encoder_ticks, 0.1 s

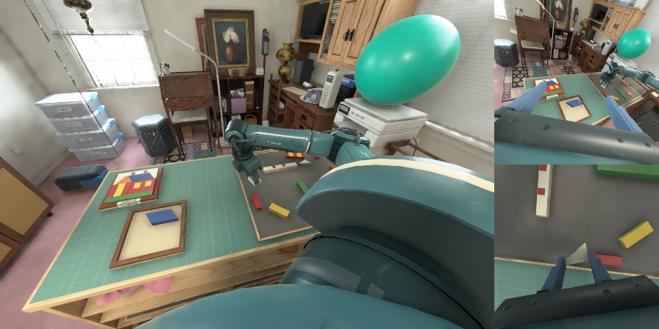R joints 55 64 -58 107 -113 106 136, 409 -381 932, -8 -25 -96, -99 16 4, 42. L joints 49 40 -1 111 -83 86 -10, 466 192 1246, 42 -85 -33, -88 -46 8, 110. Torso joints 421. Base. Head -43 39. Camera 92 -58 1360, 57 -53 -63, -68 -73 0
2672,2778,1385,3271,762,3257,3597,42,2606,2502,2041,3315,1099,3021,1930,110,421,0,0,2048,1558,2491

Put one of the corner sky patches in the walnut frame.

2681,2778,1393,3291,778,3237,3511,32,2606,2502,2041,3315,1099,3021,1930,110,421,0,0,2048,1558,2491
